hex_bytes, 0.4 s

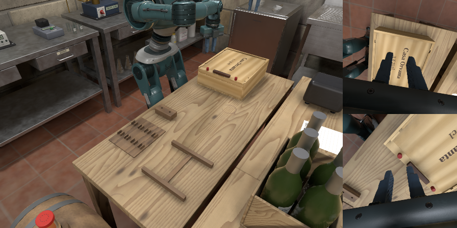R 203 509 1155, 0 100 0, 93 0 36, 26. L 460 370 1387, -1 100 1, 77 1 -64, 26. Base. Camera 1537, 0 63 77, 100 0 0

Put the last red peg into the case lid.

8057FF71A800800800C48800800800800800800C27800800800
